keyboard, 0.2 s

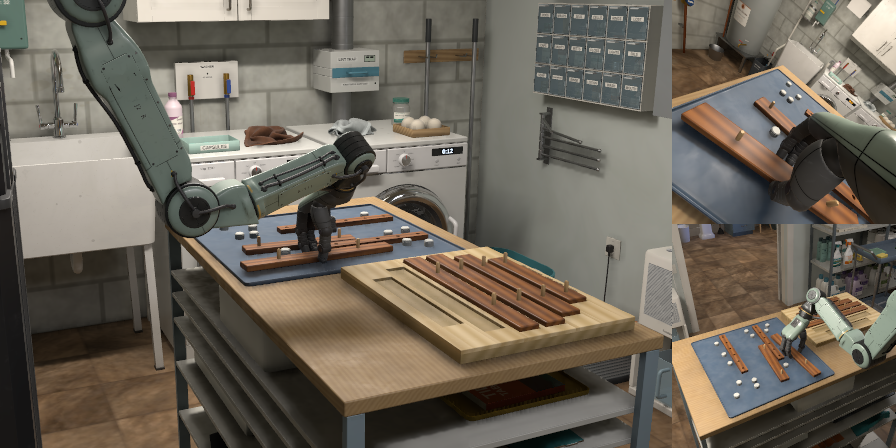R -41 542 1741, 0 100 0, -48 0 88, 35, tips 20 29 149, 30 83 150, 8 83 150, -13 48 75. Base. Camera 568, 0 27 96, 100 0 0

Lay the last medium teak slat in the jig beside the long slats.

> d9 r24 s2 x15 ring 0 0 -2
